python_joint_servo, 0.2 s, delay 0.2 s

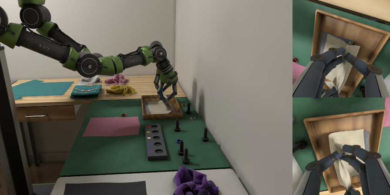R joints -24 53 44 -15 -67 -152, 741 47 77, -11 0 -99, -99 3 11, 0, tips 0 -6 144, 12 11 144, -12 5 147. L joints -4 43 65 -9 -82 -166, 723 192 84, -21 0 -98, 96 20 -21, 0, tips 0 14 144, 12 0 145, -12 0 146. Torso joints 554. Base. Camera 589 -1149 509, 4 94 -33, 100 -5 -2
right.servo_j([-0.415, 0.927, 0.776, -0.264, -1.168, -2.660])
right.gripper.move(0.000)
right.move_thumb(0.000, -0.006, 0.144)
right.move_index(0.012, 0.011, 0.144)
right.move_middle(-0.012, 0.005, 0.147)
left.servo_j([-0.070, 0.751, 1.139, -0.161, -1.424, -2.899])
left.gripper.move(0.000)
left.move_thumb(0.000, 0.014, 0.144)
left.move_index(0.012, 0.000, 0.145)
left.move_middle(-0.012, 0.000, 0.146)
torso.move(0.554)
base.move(0.000, 0.000, 0.000)

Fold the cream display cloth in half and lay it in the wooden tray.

right.servo_j([-0.417, 0.921, 0.765, -0.252, -1.188, -2.661])
right.move_thumb(0.000, 0.003, 0.139)
right.move_index(0.012, 0.010, 0.144)
right.move_middle(-0.012, -0.007, 0.141)
left.servo_j([-0.071, 0.763, 1.073, -0.157, -1.479, -2.905])
left.move_thumb(0.000, 0.005, 0.140)
left.move_index(0.012, 0.007, 0.142)
left.move_middle(-0.012, 0.007, 0.142)
